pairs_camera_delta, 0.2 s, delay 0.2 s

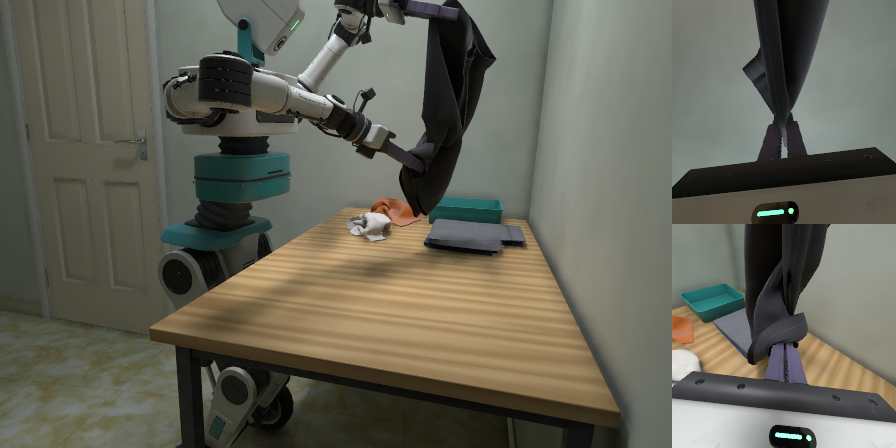R 200 -141 1086, 83 41 39, 32 22 -92, 3. L 271 -481 1030, 93 28 -23, 28 -12 95, 9. Base. Camera 1120, 2 -98 -22

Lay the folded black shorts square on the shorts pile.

R: position x=+0 y=+1 z=+0 rotation rx=+0.0 ry=+0.0 rz=+0.1 grip=+10 | L: position x=+0 y=-1 z=+0 rotation rx=+0.0 ry=+0.0 rz=+0.1 grip=-3
